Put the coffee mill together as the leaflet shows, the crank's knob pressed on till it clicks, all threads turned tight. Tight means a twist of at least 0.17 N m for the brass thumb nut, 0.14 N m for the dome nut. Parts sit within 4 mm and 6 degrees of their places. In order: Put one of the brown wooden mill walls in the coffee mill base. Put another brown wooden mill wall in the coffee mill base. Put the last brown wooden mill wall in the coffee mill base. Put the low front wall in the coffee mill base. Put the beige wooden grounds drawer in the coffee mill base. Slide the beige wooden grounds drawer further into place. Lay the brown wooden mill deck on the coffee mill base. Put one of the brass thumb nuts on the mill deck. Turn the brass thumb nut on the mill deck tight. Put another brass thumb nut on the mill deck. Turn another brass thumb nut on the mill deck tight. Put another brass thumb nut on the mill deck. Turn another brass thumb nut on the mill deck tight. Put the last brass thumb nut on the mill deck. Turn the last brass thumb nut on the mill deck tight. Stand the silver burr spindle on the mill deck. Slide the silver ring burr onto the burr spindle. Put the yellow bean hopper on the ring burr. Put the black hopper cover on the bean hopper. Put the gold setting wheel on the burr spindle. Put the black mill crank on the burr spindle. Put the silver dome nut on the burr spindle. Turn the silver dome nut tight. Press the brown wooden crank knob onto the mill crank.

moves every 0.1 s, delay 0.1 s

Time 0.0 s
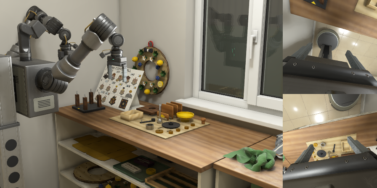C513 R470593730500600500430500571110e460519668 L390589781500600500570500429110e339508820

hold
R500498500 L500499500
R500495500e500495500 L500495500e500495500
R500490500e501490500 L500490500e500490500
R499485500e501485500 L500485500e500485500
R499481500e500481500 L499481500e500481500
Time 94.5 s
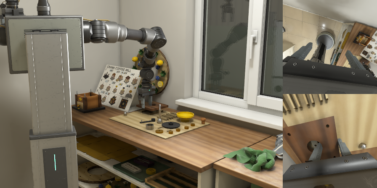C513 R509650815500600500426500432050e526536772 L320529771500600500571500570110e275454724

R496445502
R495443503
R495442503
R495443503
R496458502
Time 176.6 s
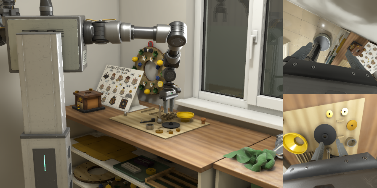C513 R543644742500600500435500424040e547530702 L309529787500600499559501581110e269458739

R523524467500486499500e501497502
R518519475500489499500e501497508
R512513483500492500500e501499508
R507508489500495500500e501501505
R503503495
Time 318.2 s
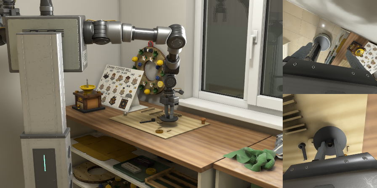C513 R539650754500600500568500427027e547533715 L309529787500600499559501580110e269458739

R462472535
R459473537499498500500
R458475538499498500500
R457475538500497501500
R456475538
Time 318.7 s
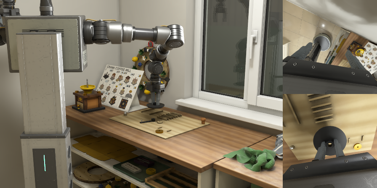C513 R518635772500600500571500430027e544534730 L309529787499600499559501581110e269458739

R453475539500498500500e484497552
R448475542500497500500
R447475543500497500500
R445477543500497500500e467481562
R445478542500497500500e460472561
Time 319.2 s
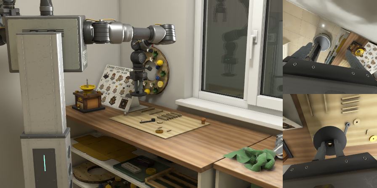C513 R491622794500600500574500433027e531530760 L309529787499600499559501580110e269458739

R446477542500497500500e455470556
R443479541e451476551
R443482540500498500500e447478546
R443483540500497500500e444480541
R444484540501497500500e444486535
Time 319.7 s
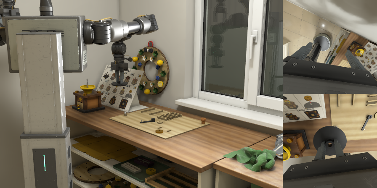C513 R461611815500600500578500437027e503517786 L309529787500600499559501580110e269458739

R445486537501497501500e446493529
R449488533e447495524
R459491527500498500500
R468493521501498500500
R479496514
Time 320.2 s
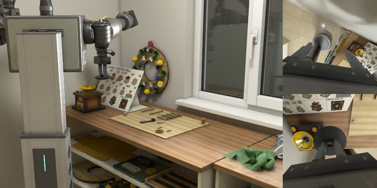C513 R436606831500600500580500440027e480514796 L308529787500600499559501581110e269458739

R487497508
R494498504
hold
hold
hold
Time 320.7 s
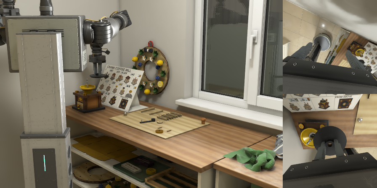C513 R429604835500600501581500441027e473514798 L309529787500600499559501580110e269458739

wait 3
R497500502
R492501505
R485502511
R479502516
R473503519
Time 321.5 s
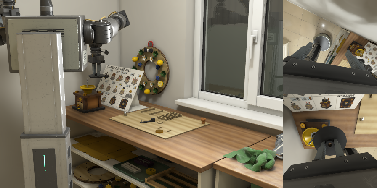C513 R424605839500600500581500441027e465515800 L309529787500600499559501581110e269458739

R471504520
R473504519
R476504518
R483506513
R489508508
